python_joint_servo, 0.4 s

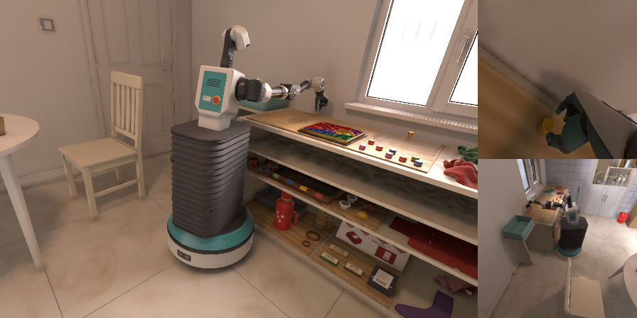R joints 94 13 23 -1 -66 4, 789 -395 861, 1 -1 -100, 96 -27 2, 24, tips 15 20 124, 15 74 125, 6 43 74, -10 41 66, -21 39 59. Torso joints 158. Base. Camera -1127 -733 1215, 82 41 -40, 48 -88 7
arm.servo_j([1.648, 0.219, 0.408, -0.016, -1.154, 0.073])
arm.gripper.move(0.024)
arm.move_thumb(0.015, 0.020, 0.124)
arm.move_index(0.015, 0.074, 0.125)
arm.move_middle(0.006, 0.043, 0.074)
arm.move_ring(-0.010, 0.041, 0.066)
arm.move_little(-0.021, 0.039, 0.059)
torso.move(0.158)
base.move(0.000, 0.000, 0.000)

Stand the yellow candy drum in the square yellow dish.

arm.servo_j([1.639, 0.218, 0.398, -0.015, -1.136, 0.075])
arm.move_middle(0.006, 0.043, 0.075)
